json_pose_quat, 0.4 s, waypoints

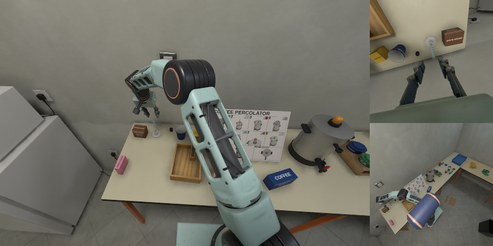R 630 354 207, 33 -2 -94, 4 100 -1, 45. Base. Camera 2 139 770, 71 3 -71, 4 -100 0
{"arm": {"position": [0.630, 0.354, 0.207], "rotation": [0.170, 0.020, 0.985, -0.007], "gripper": 0.045}, "base": [0.000, 0.000, 0.000]}

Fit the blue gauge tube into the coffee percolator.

{"arm": {"position": [0.632, 0.355, 0.194], "rotation": [0.170, 0.016, 0.985, -0.003]}}
